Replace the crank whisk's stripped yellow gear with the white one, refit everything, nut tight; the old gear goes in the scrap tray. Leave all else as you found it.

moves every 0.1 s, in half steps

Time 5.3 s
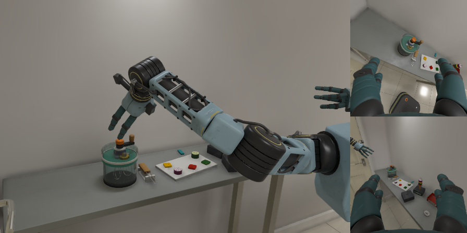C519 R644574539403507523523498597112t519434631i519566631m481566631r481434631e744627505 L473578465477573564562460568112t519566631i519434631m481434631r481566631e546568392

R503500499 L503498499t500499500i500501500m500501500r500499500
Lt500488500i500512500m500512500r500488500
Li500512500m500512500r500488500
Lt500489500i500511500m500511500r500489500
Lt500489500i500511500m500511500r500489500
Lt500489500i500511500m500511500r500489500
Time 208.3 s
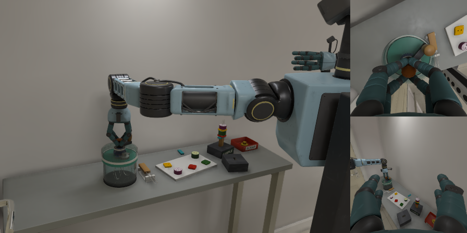C519 R619542550404507527527498596112t519434631i519566631m481566631r481434631e717595511 L454620519500600500600500505000t520506631i519492631m481492630r481507631e491559452

L502498496500556500500t499495498i500508497m500508497r500491497
L502498496500538500500
L504498497500520500500r500491496
hold
hold
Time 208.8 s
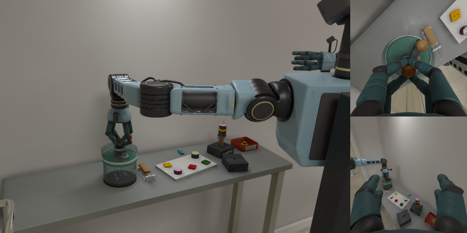C519 R619542550404507527527498596112t519434631i519566631m481566631r481434631e717595511 L454620519500600499599500484000t520506631i519492631m481492631r481506631e491558452

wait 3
L501498498500512500500
L501498498500524500500
L502498496502540501500
L502498496502550501500
L504498497500558500500
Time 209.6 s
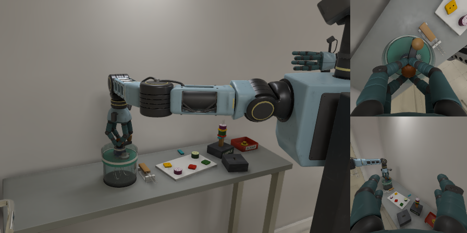C519 R619542550404507527527498596112t519434631i519566631m481566631r481434631e717595511 L454620519500600500594500465000t520506631i519492631m481492630r481507631e491558452

L504498497500562500500
L501498498500562500500
L502498496500562500500t499494498i500509496r500490496
L504498497500560500500
L504498497500558500500
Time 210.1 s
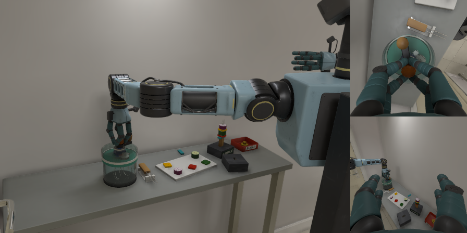C519 R619542550404507527527498596112t519434631i519566631m481566631r481434631e717595511 L454620519500600500568500427000t520506631i519492631m481492631r481506631e491558452

L502498496500540500500
L502498496500522500500
hold
hold
hold
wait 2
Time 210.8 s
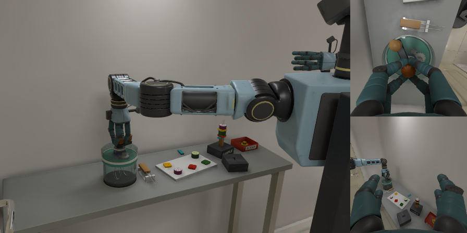C519 R619542550404507527527498596112t519434631i519566631m481566631r481434631e717595511 L454620519500600499554499416000t520505631i519492631m481492631r481506631e491558452

Li500498500r500502500
hold
Li500498500r500502500
Li500498500r500502500
Lt499498499i500498500r500502500
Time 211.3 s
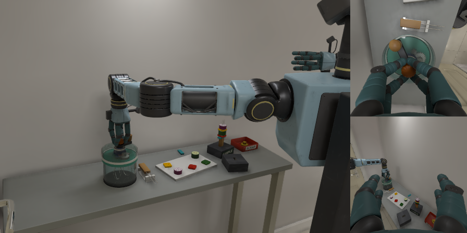C519 R619542550404507527527498596112t519434631i519566631m481566631r481434631e717595511 L454620519500600499554499416000t520503630i519488631m481493630r481510632e491558452

Lm500506497
L504498497
Li500498499r500502499
hold
Li500498500r500502500
Li500497500r500502500
Li500497500r500503500
Li500497500r500503500
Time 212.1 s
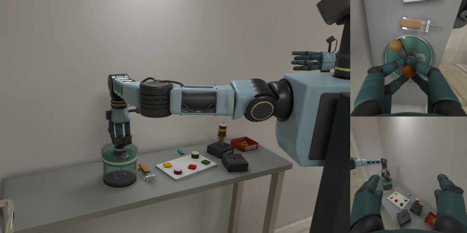C519 R619542550404507527527498596112t519434631i519566631m481566631r481434631e717595511 L454620519500600499554499416003t520503630i519484631m481494630r481514631e491559452

Lt500503499i500496500m500498500
Lr500503500
Lt500503499i500497500m500498500r500503500
Lt499503499m500498500r500503500
Lt499503499m500498499r500503500
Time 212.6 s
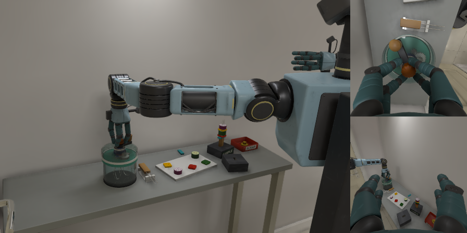C519 R619542550404507527527498596112t519434631i519566631m481566631r481434631e717595511 L454620519500600499554499416011t520507629i519480631m481490630r481518631e491559452

Lt498504499m500498499r500503500
Lt499506501m500498499
hold
Lt501506503m500496501r500501500
Lt501505502m500495501
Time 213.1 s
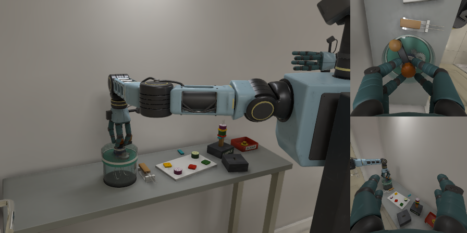C519 R619542550404507527527498596112t519434631i519566631m481566631r481434631e717595511 L454620519500600499554499416018t519514630i519479631m481487630r481521631e491559452

Lt501503501
Lt500503500m500496501
Lt499503500m500496500
Lt499503500m500496500
Lt499500500m500499500
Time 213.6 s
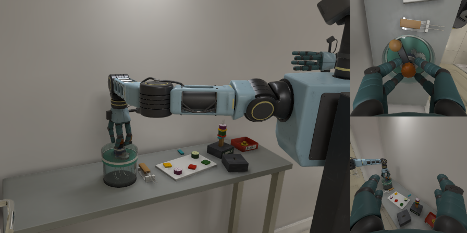C519 R619542550404507527527498596112t519434631i519566631m481566631r481434631e717595511 L454620519500600499554499416024t519519631i519479631m481481631r481521631e491559452

L502498496500494500500t499496499i500505499m500506499r500494499
L502498496500484500500t499499500i500502500m500501500r500498500
L503494499500446500500t500495498i500509497m500508497r500491497
L503490499502404501500t500502501i500500501m500498501r500501501
L503488499502374501500t500502501r500501501
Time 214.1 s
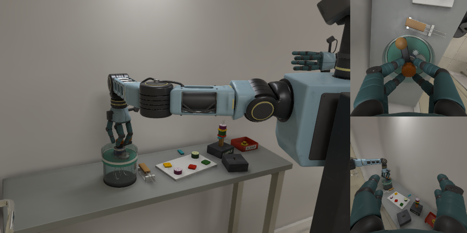C519 R619542550404507527527498596112t519434631i519566631m481566631r481434631e717595511 L454620519500600500574499433015t519516630i519485630m481485629r481515630e491559452

L502488496500364500500
L502490496500362500500
L502494496500360500500i500499500r500501500
L504496497500360500500
L504498497500360500500
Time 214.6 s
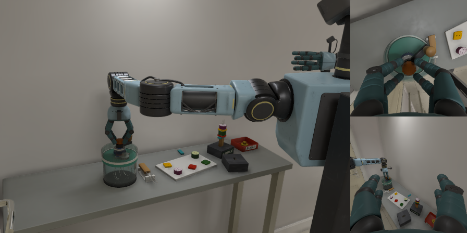C519 R619542550404507527527498596112t519434631i519566631m481566631r481434631e717595511 L454618519501600500596499529020t518518631i519482631m481482631r481518631e491558452

L504498497500360500500
L504498497500360500500
L503498499500362500500
L503498499500362500500
L501498498500360500500
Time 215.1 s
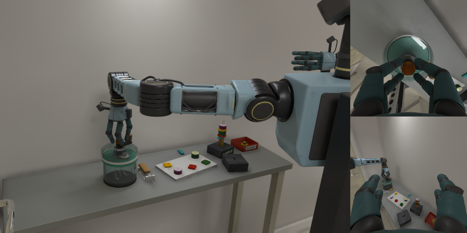C519 R619542550404507527527498596112t519434631i519566631m481566631r481434631e717595511 L454618519501600500524499597021t518519631i519482631m481482631r481518631e491558452

L502498496500360500500
L502498496500360500500
L504498497500362500500
L504498497500360500500
L504498497500360500500
